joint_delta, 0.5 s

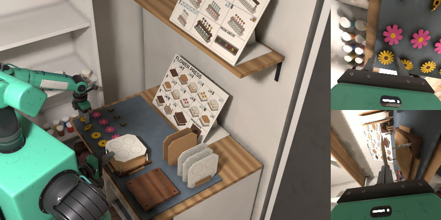R joints 13 -3 -70 87 -72 -73 -5, 508 130 92, 100 -3 -8, -8 1 -100, 1. L joints 75 52 -104 70 90 -62 4, 641 468 33, 0 0 -100, -25 -97 0, 54. Torso joints 769. Base. Camera -283 -822 1366, 59 49 -64, 64 -77 0

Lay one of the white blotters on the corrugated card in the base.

R499501499487497504517499 B500500500
